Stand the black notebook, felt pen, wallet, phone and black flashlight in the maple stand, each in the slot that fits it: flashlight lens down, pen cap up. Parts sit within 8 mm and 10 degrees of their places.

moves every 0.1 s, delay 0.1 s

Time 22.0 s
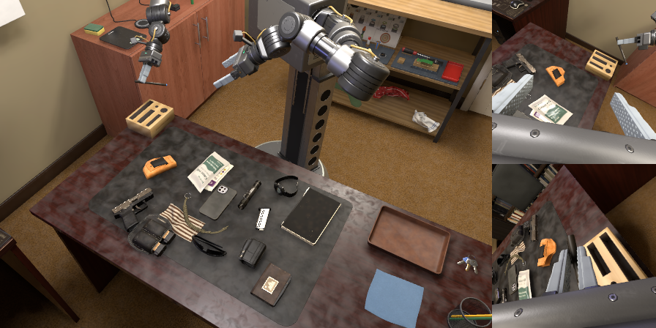C548 R385730572468558425437546562011e405662682 L471675505422562513518503598110e568639453

R505492503486493512500
R505492503486494513500
R505493503486495514500
R504494503487495514500
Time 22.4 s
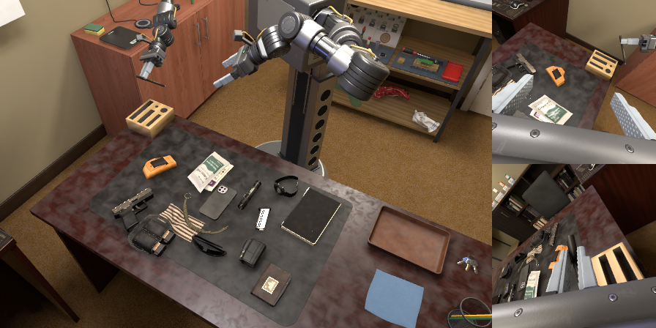C548 R387726573468536412423544546011e409671690 L471675505422562513518503598110e568639453

R505496503487496514500
R505498503487497515500
R506500504488497515500e503522494
R506500504488498515500
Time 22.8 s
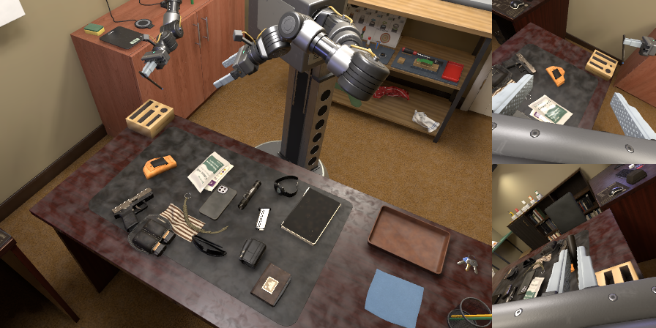C548 R388724574468513406413534535011e411680691 L471675505422562513518503598110e568639453

R506501504488498515500
R506502504488499516500
R505503504488499516500
R506505504489500516500
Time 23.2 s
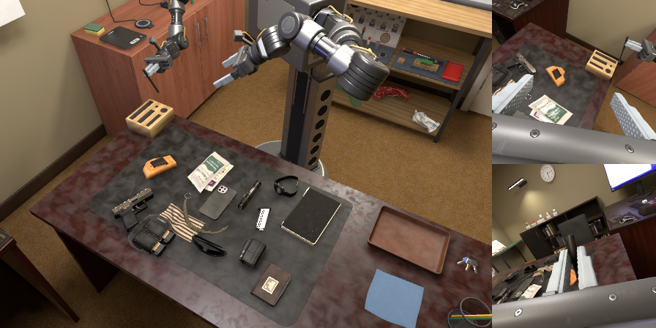C548 R390724576470490405406518528011e412689688 L471675505422562513518503598110e568639453

R506514504490500514500
R505523504491500512500
R504527502494500507500
R502524501498500503500
